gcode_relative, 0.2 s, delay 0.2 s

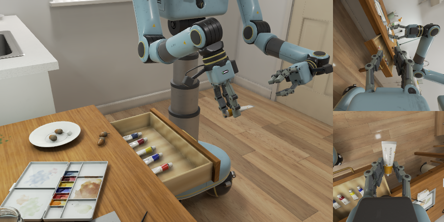R 591 -244 210, 37 19 -91, 92 -24 33, 22. L 560 -34 231, 11 -98 -15, -44 -18 88, 30. Camera 1124 -780 589, -76 46 -45, 52 86 0

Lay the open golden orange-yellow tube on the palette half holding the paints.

T1 G91 G1 X0.4 Y-49.4 Z-4.4 A1.1 B2.8 C-12.3 S20.1
T2 G91 G1 X-1.8 Y18.2 Z2.3 A0.0 B0.0 C0.0 S79.8
